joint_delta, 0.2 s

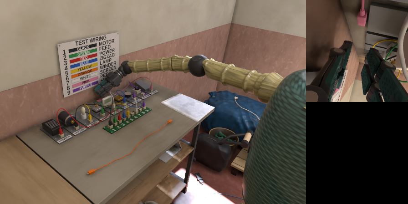R joints 87 29 63 33 -2 -61 86, 1080 -286 79, 34 80 -50, -92 39 0, 28. Torso joints 683. Base. Camera 239 750 773, 36 -79 -50, -89 -46 7

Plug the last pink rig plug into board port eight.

R494491501480502490499496 B500500500
